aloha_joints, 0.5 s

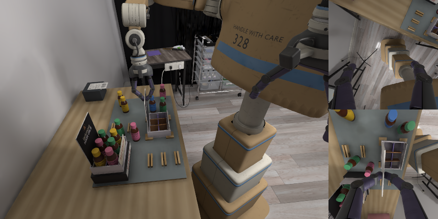R joints 105 40 -116 109 -64 8 1, 382 -253 195, 3 14 -99, -92 40 3, 0, tips 0 -8 145, 0 6 146. L joints 137 31 -96 137 -70 40 -69, 242 192 376, 0 0 -100, 0 -100 0, 126, tips 0 75 146, 0 -74 147. Torso joints 644. Base. Camera 564 300 591, -34 -70 -63, -88 47 -4
[2.390, 0.540, -1.675, 2.398, -1.230, 0.700, -1.196, 1.00, 0.000, 0.075, 0.146, 0.000, -0.074, 0.147, 1.837, 0.706, -2.018, 1.894, -1.108, 0.131, 0.015, 0.00, 0.000, -0.008, 0.145, 0.000, 0.006, 0.146, 0.644, 0.000, 0.000, 0.000]

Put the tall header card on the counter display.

[2.389, 0.540, -1.675, 2.398, -1.230, 0.700, -1.196, 1.00, 0.000, 0.075, 0.146, 0.000, -0.074, 0.147, 1.816, 0.705, -2.023, 1.887, -1.095, 0.113, 0.007, 0.00, 0.000, 0.004, 0.139, 0.000, -0.011, 0.137, 0.644, 0.000, 0.000, 0.000]
